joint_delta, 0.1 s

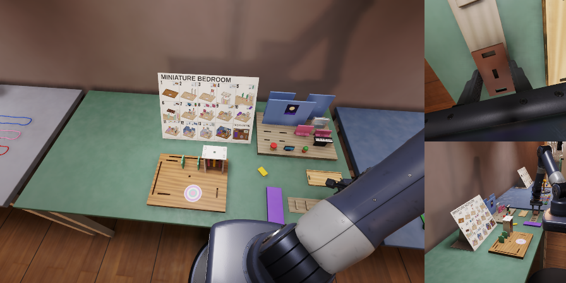R joints 51 52 107 0 22 38, 288 -284 31, 0 0 -100, 100 1 0, 45. Torso joints 573. Base. Head 5 55. Camera 12 159 787, 57 5 -82, 10 -100 0

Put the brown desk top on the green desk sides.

R501457509500535499490 B500500500
